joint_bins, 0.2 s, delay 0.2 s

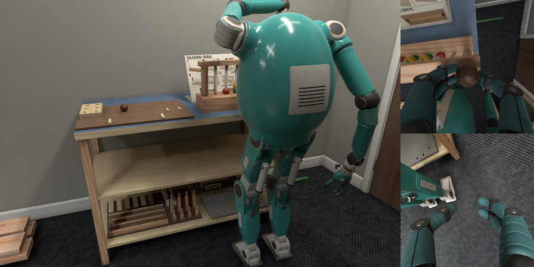R joints -33 17 -15 51 136 -15 -15, -99 -324 413, 30 13 -94, -24 -95 -21, 39, tips 0 -29 145, 12 28 147, -12 28 147. L joints 123 4 -73 65 110 -92 166, 334 -211 1094, 0 0 -100, -20 -98 0, 34, tips 0 27 145, 12 -24 146, -12 -24 147. Torso joints 485. Base. Camera -1053 707 1237, 89 -29 -37, -31 -95 -1

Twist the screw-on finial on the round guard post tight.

128 128 128 128 128 128 128 80 128 128 128 128 128 128 128 128 128 122 126 137 128 118 122 40 37 128 128 128 128 128 128 128 128 128 128 128 128 128
